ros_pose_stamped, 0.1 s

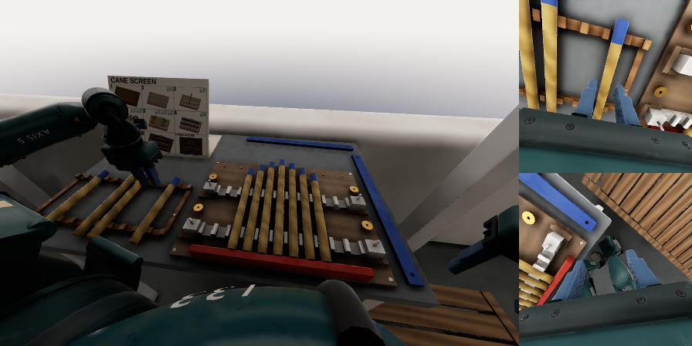R 304 -251 137, 0 1 -100, -41 -91 -1, 61. L 310 440 86, -1 -1 -100, 25 -97 1, 27. Base. Head 22 42. Camera 107 31 425, 69 28 -67, 37 -93 0
right_pose: {position: {x: 0.3044, y: -0.2505, z: 0.1375}, orientation: {x: -0.977, y: 0.212, z: 0.001, w: 0.006}}
right_gripper: {position: 0.0614}
left_pose: {position: {x: 0.3098, y: 0.4398, z: 0.0862}, orientation: {x: 0.992, y: 0.127, z: -0.005, w: 0.004}}
left_gripper: {position: 0.0270}
base: {forward: 0.0000, left: 0.0000, turn_left: 0.000}
head: {pan: 0.382, tilt: 0.732}

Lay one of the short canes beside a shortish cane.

right_pose: {position: {x: 0.3042, y: -0.2507, z: 0.1376}, orientation: {x: -0.977, y: 0.212, z: 0.001, w: 0.006}}
left_pose: {position: {x: 0.2930, y: 0.4976, z: 0.0852}, orientation: {x: 0.991, y: 0.131, z: -0.001, w: -0.002}}
base: {forward: 0.0000, left: 0.0002, turn_left: 0.000}
